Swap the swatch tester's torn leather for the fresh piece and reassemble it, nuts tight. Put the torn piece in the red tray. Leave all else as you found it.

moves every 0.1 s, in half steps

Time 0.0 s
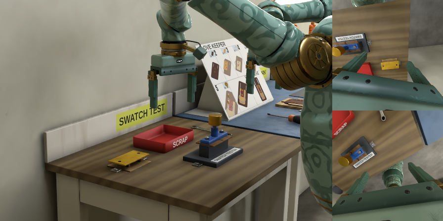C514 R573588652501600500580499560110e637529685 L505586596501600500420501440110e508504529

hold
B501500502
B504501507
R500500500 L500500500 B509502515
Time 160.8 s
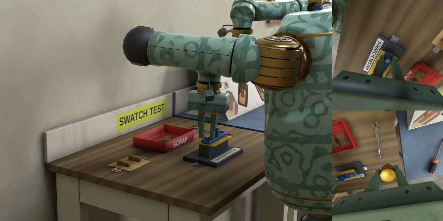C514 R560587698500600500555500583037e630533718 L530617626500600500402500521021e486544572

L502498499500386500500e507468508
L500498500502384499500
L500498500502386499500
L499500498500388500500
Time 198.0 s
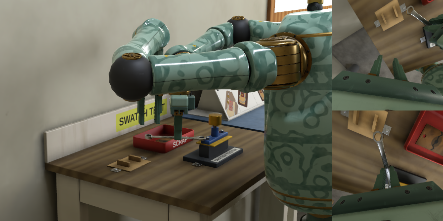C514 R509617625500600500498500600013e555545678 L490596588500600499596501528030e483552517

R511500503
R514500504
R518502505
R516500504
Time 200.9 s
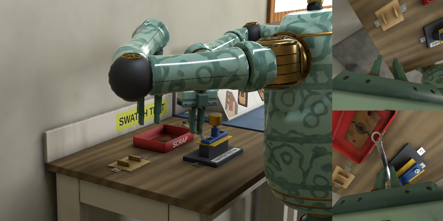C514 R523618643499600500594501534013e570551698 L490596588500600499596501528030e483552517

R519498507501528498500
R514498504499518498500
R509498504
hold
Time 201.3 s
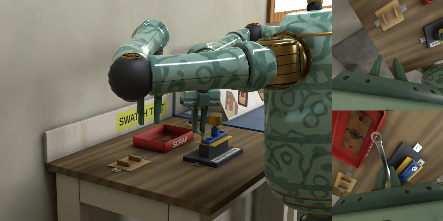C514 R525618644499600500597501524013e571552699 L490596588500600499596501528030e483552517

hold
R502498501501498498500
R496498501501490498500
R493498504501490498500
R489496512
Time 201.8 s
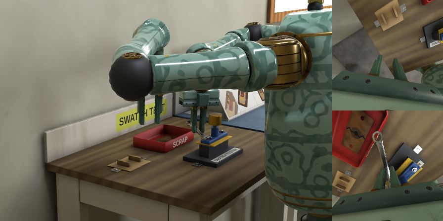C514 R524618644500600500596500528013e571551698 L490596588499600499596501528030e483552517

R487494519
R482492524
R471492527
R465490529501502502500e498500499
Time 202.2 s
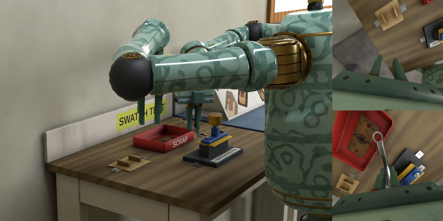C514 R520617649501600500596499529013e571550699 L490596588499600499596501528030e483552517

R478492525501510502500
R500496523500522500500
R514498533500546500500
R522500548500568500500
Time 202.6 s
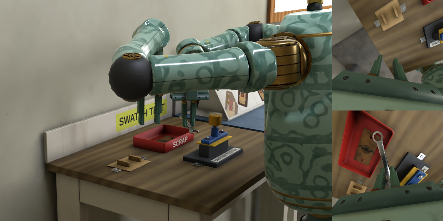C514 R518616655500600500599500511013e573551701 L490596588500600499596501528030e483552517

R526500559500586500500
R529502564500596500500
R528502567500598500500
R530504566499600498500
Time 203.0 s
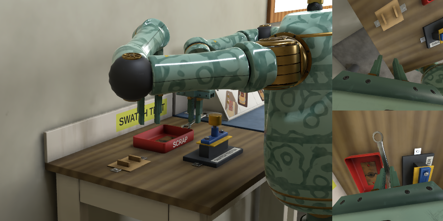C514 R523616668500600500585500447013e583554708 L490596588500600499596501528030e483552517

R530506566499600498500
R530510566500600500500e555528523
R528510567500600500500
R528514567500600500500
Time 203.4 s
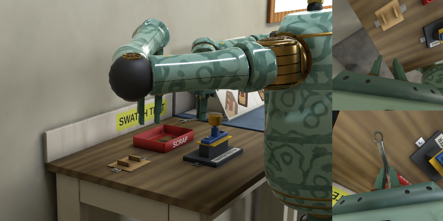C514 R530618682500600500528499404013e595559713 L490596588500600499596501528030e483552517

R527516565500600500500
R527522563500598500500
R526530561500594500500
R525540557500586500500
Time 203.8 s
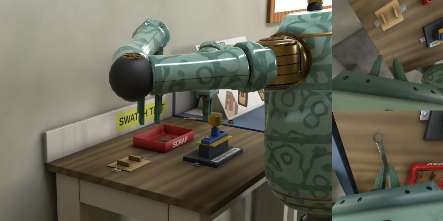C514 R535623696500600500458500409013e605565716 L490596588500600499596501528030e483552517

R519546542500560500500
R511546524502534499500
R505536511502516499500
R502524501500504500500
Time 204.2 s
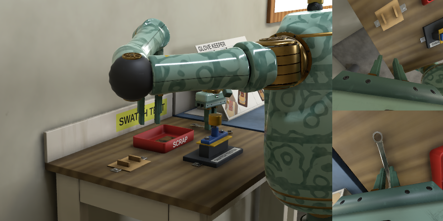C514 R538633702500600500432500427013e609570715 L490596588500600499596501528030e483552517

R502512499
hold
R500500500
hold
R500500500500500500527
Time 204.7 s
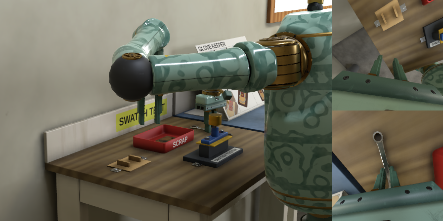C514 R538634702500600500432500427013e609571715 L490596588499600499596501528030e483552517

hold
hold
hold
R502498499
R502484499
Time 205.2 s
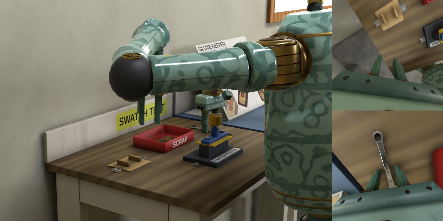C514 R538634702500600500432500427040e609571715 L490596588500600499596501528030e483552517

R500464500
R500434500
R501410498
R501396498
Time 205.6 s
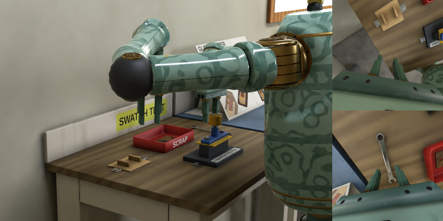C514 R538622702500600500432500427040e609565717 L490596588500600499596501528030e483552517

R502400499
R502424499
R502450499
R500476500
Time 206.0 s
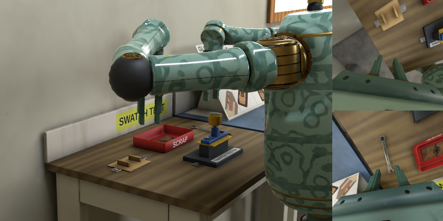C514 R538605702500600500432500427040e608556718 L490596588500600499596501528030e483552517

R500492500
hold
hold
hold
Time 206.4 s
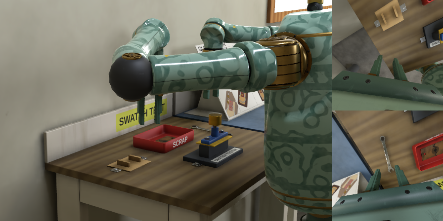C514 R538604702500600500432500427040e608556718 L490596588500600499596501528030e483552517

hold
hold
hold
hold
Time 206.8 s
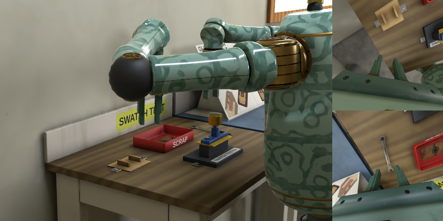C514 R538604702500600500432500427040e608556718 L490596588500600499596501528030e483552517

done
